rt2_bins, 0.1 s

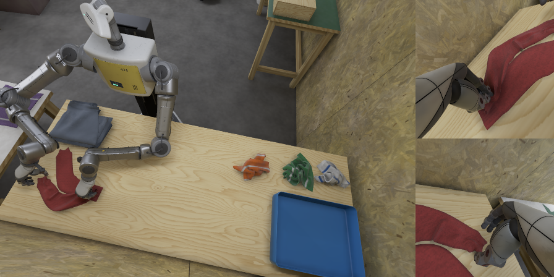R 672 -327 79, -1 0 -100, 70 -72 -1, 54, tips 13 16 134, 25 86 135, 6 86 135, -11 86 131. L 678 -66 32, -1 1 -100, -94 34 1, 0, tips 20 -55 131, 28 -62 138, 8 -58 137, -11 -51 131. Base. Camera 766 507 1150, -43 -1 -90, -17 98 8

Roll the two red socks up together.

0 133 127 117 128 129 132 122 128 128 128 128 128 128 128 128 128 128 128 128 128 128 128 128 128 128 255 128 128 128 128 128 128 128 128 128 128 128 128 128 128 128
